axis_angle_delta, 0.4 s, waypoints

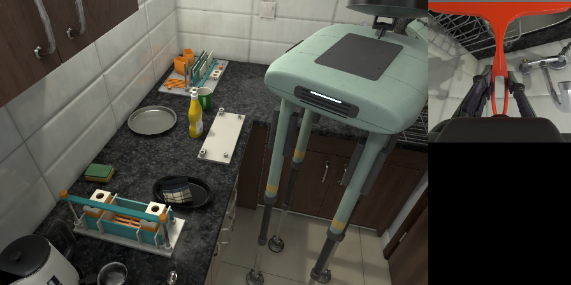R 696 13 293, 64 6 -77, -7 100 2, 28. Base. Camera -911 -192 907, 59 47 -65, 63 -78 0

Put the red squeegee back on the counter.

position: 16.4 -2.8 -0.3; rotation: 0.01 -0.37 0.93 14.1; gripper: 0.0
base: 0.0 0.0 0.0
